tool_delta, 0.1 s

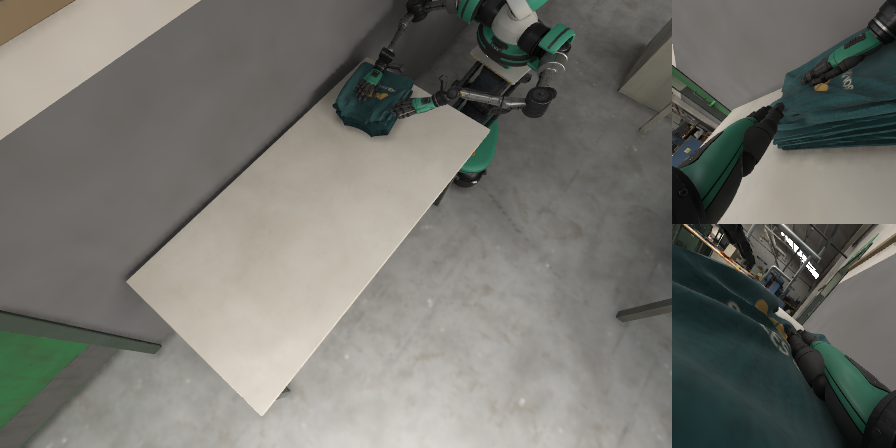R 168 1439 1304, -26 87 -42, -47 -49 -73, 28, tips 51 105 74, 27 143 97, 4 153 102, -18 147 95, -40 123 85. L 350 1370 1142, -29 96 -2, 96 29 5, 30, tips 56 -104 74, 27 -143 97, 4 -153 102, -18 -145 97, -40 -123 86. Base. Camera 2248, 0 92 40, 100 0 0

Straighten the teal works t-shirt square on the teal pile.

R500497504501500500499t500500501i500499501m499500500r500500500l500499501 L506500476494499498499t500500500i500500500m500500500r500500500l500501500 B500500500
